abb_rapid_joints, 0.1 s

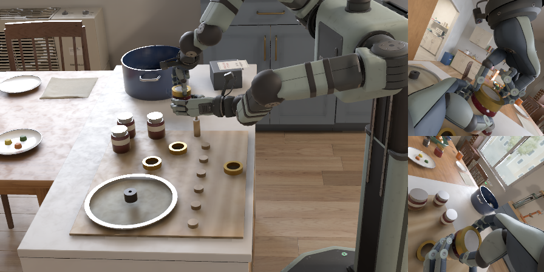R joints 135 -7 19 99 57 -33 74, 498 -239 1017, 2 -1 -100, 2 -100 1, 49, tips 10 8 104, 22 69 105, 6 71 105, -8 36 46. L joints 85 -11 47 86 -34 65 1, 496 -232 984, 33 -93 -14, -94 -33 -1, 51, tips 12 -8 104, 18 -71 105, 4 -72 105, -10 -71 102. Torso joints 772. Base. Camera 847 1395 1792, -21 -84 -49, -96 27 -5
T_ROB_R: MoveAbsJ [135.3,-7.2,19.1,98.6,56.6,-33.3,74.1], vmax, fine, tool0;
T_ROB_R: g_MoveTo 49.4;
T_ROB_R: Set_thumb [10.0,8.0,104.4];
T_ROB_R: Set_index [22.2,69.1,105.5];
T_ROB_R: Set_middle [6.0,70.9,105.3];
T_ROB_R: Set_ring [-8.4,36.0,46.4];
T_ROB_L: MoveAbsJ [85.0,-10.6,46.6,86.5,-34.0,64.5,1.3], vmax, fine, tool0;
T_ROB_L: g_MoveTo 50.7;
T_ROB_L: Set_thumb [11.7,-7.9,104.3];
T_ROB_L: Set_index [17.6,-70.8,105.2];
T_ROB_L: Set_middle [3.9,-71.7,105.2];
T_ROB_L: Set_ring [-9.9,-71.4,102.3];
Set_torso [772.2];
Set_base [0.0,0.0,0.0];

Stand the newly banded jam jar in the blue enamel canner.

T_ROB_R: MoveAbsJ [134.9,-7.9,18.9,97.3,57.7,-35.7,74.7], vmax, fine, tool0;
T_ROB_R: g_MoveTo 34.4;
T_ROB_R: Set_thumb [17.4,46.6,93.5];
T_ROB_R: Set_index [18.3,48.7,101.6];
T_ROB_R: Set_middle [5.2,49.4,99.2];
T_ROB_R: Set_ring [-8.4,35.6,46.8];
T_ROB_L: MoveAbsJ [84.4,-10.8,47.2,85.9,-33.4,65.4,1.2], vmax, fine, tool0;
T_ROB_L: g_MoveTo 35.7;
T_ROB_L: Set_thumb [15.8,-48.9,91.4];
T_ROB_L: Set_index [16.7,-49.3,101.5];
T_ROB_L: Set_middle [3.2,-58.9,102.2];
T_ROB_L: Set_ring [-10.5,-66.7,101.5];
